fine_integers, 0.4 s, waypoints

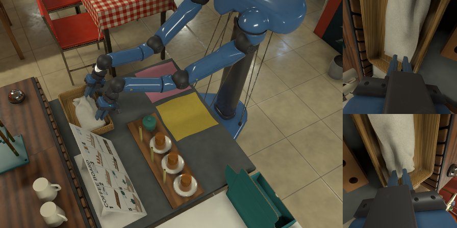R 814 -107 849, 54 1 -84, 84 0 54, 16. L 814 64 850, 54 0 -84, -84 0 -54, 16. Base. Camera 949 1028 2130, -30 -51 -81, -88 47 3
81375,-10702,84945,18947,19058,5658,1603,81374,6393,84992,-18961,18943,-5632,1591,0,0,0

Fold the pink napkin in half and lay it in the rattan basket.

79181,-10718,89448,18963,18955,5550,2003,79220,6340,89469,-18961,18935,-5618,1991,0,-17,-3
